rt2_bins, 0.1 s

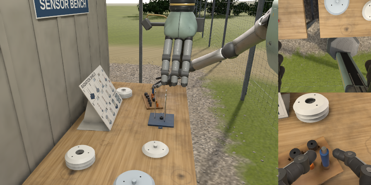R 696 -604 86, 84 -1 -54, -1 -100 0, 25, tips 0 -22 145, 23 102 129, 0 20 147, -23 102 129. L 447 352 496, 0 0 -100, 0 -100 0, 126, tips 0 76 145, 23 -74 147, 0 -74 147, -23 -74 147. Base. Camera 397 915 660, 25 -89 -38, -96 -27 0

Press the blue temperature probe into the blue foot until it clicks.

0 128 128 128 128 128 128 235 128 131 129 128 128 128 128 129 128 128 128 128 128 128 128 128 128 128 0 128 128 128 128 128 128 128 128 128 128 128 128 128 128 128
